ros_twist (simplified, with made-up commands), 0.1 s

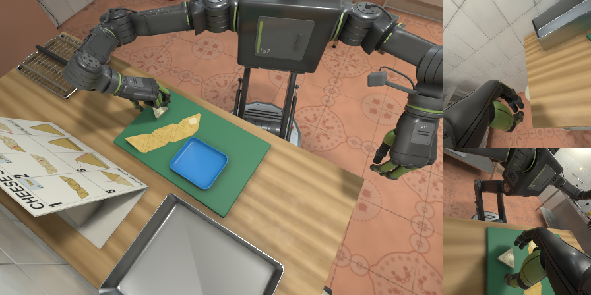R 362 -365 59, -1 0 -100, -54 84 0, 61, tips 15 9 124, 24 84 126, 6 85 125, -10 40 66, -22 39 59. L 486 249 129, 0 0 -100, -100 0 0, 2, tips 15 -38 123, 24 -55 124, 6 -55 124, -10 -41 61, -22 -40 55. Base. Camera 753 -46 632, -44 -12 -89, -19 98 -4

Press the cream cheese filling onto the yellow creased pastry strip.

right_twist: {linear: {x: -0.023, y: 0.006, z: -0.090}, angular: {x: 0.00, y: 0.00, z: 0.00}}
right_gripper: {position: 0.061}
right_thumb: {thumb_x: 0.000, thumb_y: 0.000, thumb_z: 0.000}
right_index: {index_x: 0.000, index_y: 0.000, index_z: 0.000}
right_middle: {middle_x: 0.000, middle_y: 0.000, middle_z: 0.000}
right_ring: {ring_x: 0.000, ring_y: 0.000, ring_z: 0.000}
right_little: {little_x: 0.000, little_y: 0.000, little_z: 0.000}
left_twist: {linear: {x: 0.000, y: 0.000, z: 0.000}, angular: {x: 0.00, y: 0.00, z: 0.00}}
left_gripper: {position: 0.002}
left_thumb: {thumb_x: 0.000, thumb_y: 0.000, thumb_z: 0.000}
left_index: {index_x: 0.000, index_y: 0.000, index_z: 0.000}
left_middle: {middle_x: 0.000, middle_y: 0.000, middle_z: 0.000}
left_ring: {ring_x: 0.000, ring_y: 0.000, ring_z: 0.000}
left_little: {little_x: 0.000, little_y: 0.000, little_z: 0.000}
cmd_vel: {linear: {x: 0.000, y: 0.000}, angular: {z: 0.00}}
